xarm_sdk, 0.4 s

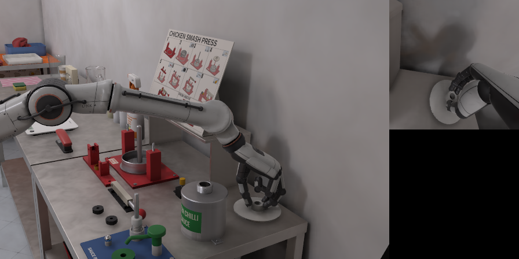R 882 -276 36, 0 0 -100, 87 -49 0, 27, tips 22 43 176, 33 91 178, 9 90 178, -14 57 85, -30 57 77. Base. Camera 186 -1100 615, 47 82 -33, 87 -49 2
arm.set_servo_cartesian([881.6, -275.8, 35.8, 180.0, -0.2, 60.9])
arm.set_gripper_position(165)
arm.move_thumb(21.8, 42.7, 176.1)
arm.move_index(33.4, 90.6, 177.7)
arm.move_middle(9.0, 90.5, 177.6)
arm.move_ring(-13.6, 57.0, 85.2)
arm.move_little(-29.9, 57.1, 76.9)
base.move(0.0, 0.0, 0.0)

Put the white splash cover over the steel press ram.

arm.set_servo_cartesian([876.8, -274.4, 73.1, 180.0, -0.2, 60.9])
arm.set_gripper_position(73)
arm.move_thumb(22.7, 56.0, 172.4)
arm.move_index(32.3, 84.0, 176.1)
arm.move_middle(8.9, 83.8, 175.3)
arm.move_ring(-14.1, 58.4, 80.9)
arm.move_little(-30.3, 58.7, 72.8)
